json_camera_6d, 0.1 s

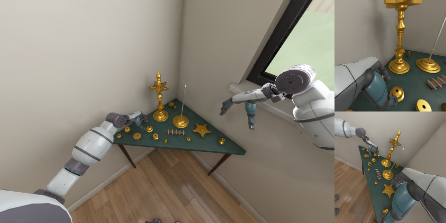R 338 35 578, 4 83 56, -59 -43 68, 119, tips 21 -14 152, 30 130 154, 6 130 154. L -170 97 900, 46 62 63, -10 74 -66, 33, tips 21 -21 153, 22 -95 155, 9 -55 93. Base. Head 6 48. Camera 805, 0 -67 -74
{"right": {"position": [0.338, 0.035, 0.578], "rotation": [-0.803, 0.362, -0.473, -0.594, -0.433, 0.678], "gripper": 0.119, "thumb": [0.021, -0.014, 0.152], "index": [0.030, 0.130, 0.154], "middle": [0.006, 0.130, 0.154]}, "left": {"position": [-0.170, 0.097, 0.900], "rotation": [0.881, -0.248, -0.403, -0.095, 0.741, -0.665], "gripper": 0.033, "thumb": [0.021, -0.021, 0.153], "index": [0.022, -0.095, 0.155], "middle": [0.009, -0.055, 0.093]}, "base": [0.000, 0.000, 0.000], "head": [0.099, 0.839]}

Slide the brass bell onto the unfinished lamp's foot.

{"right": {"position": [0.339, 0.035, 0.578], "rotation": [-0.803, 0.362, -0.473, -0.594, -0.433, 0.678], "gripper": 0.119, "thumb": [0.021, -0.014, 0.152], "index": [0.030, 0.130, 0.154], "middle": [0.006, 0.130, 0.155]}, "left": {"position": [-0.160, 0.111, 0.914], "rotation": [0.880, -0.244, -0.407, -0.103, 0.740, -0.665], "gripper": 0.034, "thumb": [0.021, -0.021, 0.153], "index": [0.022, -0.095, 0.155], "middle": [0.009, -0.055, 0.093]}, "base": [0.000, 0.000, 0.000], "head": [0.098, 0.839]}
